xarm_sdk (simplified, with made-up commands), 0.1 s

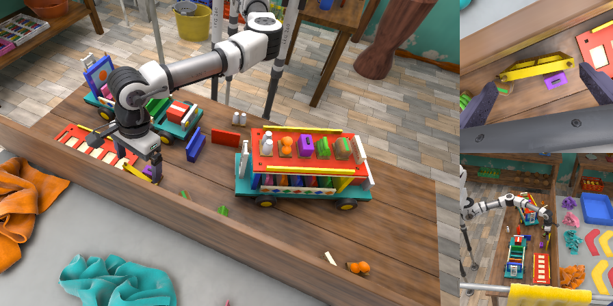R 924 -86 163, 19 -6 -98, -28 -96 0, 110. Base. Camera 1186 201 721, -56 -12 -82, -30 95 6
arm.set_servo_cartesian([923.9, -85.7, 163.0, 180.0, -11.7, -16.4])
arm.set_gripper_position(848)
base.move(0.0, 0.0, 0.0)

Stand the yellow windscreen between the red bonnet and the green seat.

arm.set_servo_cartesian([929.9, -87.8, 151.0, 180.0, -11.8, -16.4])
base.move(0.2, 0.2, 0.0)
